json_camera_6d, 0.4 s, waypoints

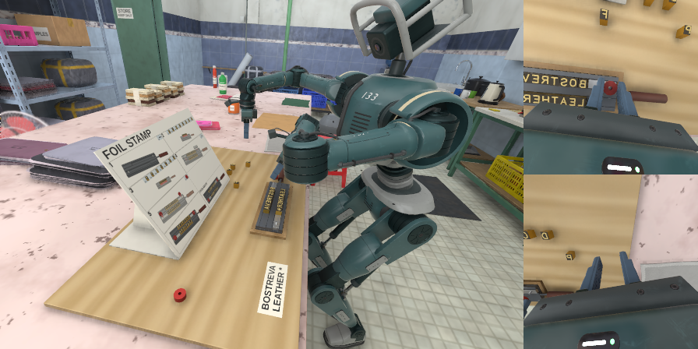R -71 -185 1078, -6 87 48, -7 -49 87, 32. L 48 -2 844, -45 72 53, 28 -45 85, 23. Base. Camera 480, 6 -87 -48
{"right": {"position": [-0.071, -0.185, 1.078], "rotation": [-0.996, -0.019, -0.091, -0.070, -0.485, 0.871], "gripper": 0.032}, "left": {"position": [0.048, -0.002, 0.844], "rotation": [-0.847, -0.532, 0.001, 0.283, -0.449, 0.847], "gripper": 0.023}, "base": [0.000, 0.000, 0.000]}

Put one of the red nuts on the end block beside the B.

{"right": {"position": [-0.071, -0.185, 1.078], "rotation": [-0.996, -0.019, -0.091, -0.070, -0.485, 0.871], "gripper": 0.032}, "left": {"position": [0.047, 0.013, 0.852], "rotation": [-0.843, -0.539, -0.004, 0.283, -0.449, 0.848], "gripper": 0.013}, "base": [0.000, 0.000, 0.000]}
